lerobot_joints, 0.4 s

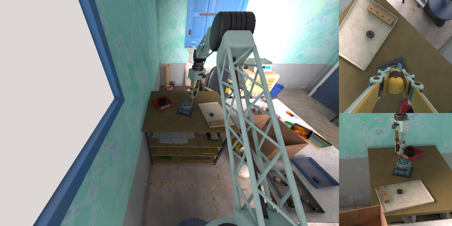R joints 0 54 66 0 61 -35, 1009 0 241, -1 0 -100, -58 82 1, 30. Torso joints 199. Base. Camera 64 211 837, 75 1 -66, 1 -100 0
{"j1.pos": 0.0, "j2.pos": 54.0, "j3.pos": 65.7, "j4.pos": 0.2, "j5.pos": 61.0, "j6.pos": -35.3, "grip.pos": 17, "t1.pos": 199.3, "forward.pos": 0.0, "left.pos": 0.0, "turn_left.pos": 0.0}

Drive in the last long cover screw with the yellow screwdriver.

{"j1.pos": 0.9, "j2.pos": 58.0, "j3.pos": 56.5, "j4.pos": -0.4, "j5.pos": 65.7, "j6.pos": -73.2, "grip.pos": 0, "t1.pos": 199.3, "forward.pos": 0.0, "left.pos": -0.1, "turn_left.pos": 0.0}
